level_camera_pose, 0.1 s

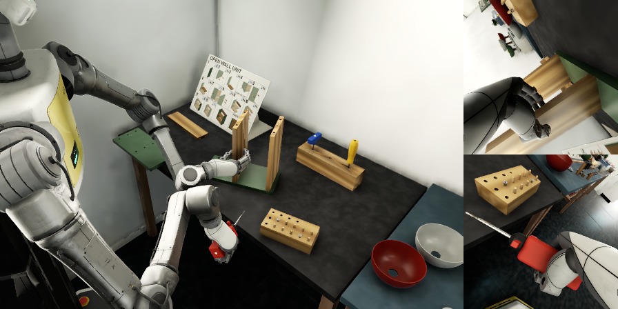R -36 960 732, -27 95 15, 84 31 -45, 0, tips 17 40 129, 23 58 132, 6 49 131, -11 57 130. L 26 844 1089, 35 0 94, -94 0 35, 36, tips 14 -24 134, 25 -76 135, 6 -77 135, -12 -77 131. Base. Camera 1736, 0 61 79, 100 0 0
R491740433473595515584531455000t500500500i500500500m500500500r500500500 L507711522535500594406500535036t500500500i500500500m500500500r500500500 B500500500

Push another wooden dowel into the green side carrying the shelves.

Rt500521493i498487495m500499500r499498500 L504709514535500594406500535036t499501500
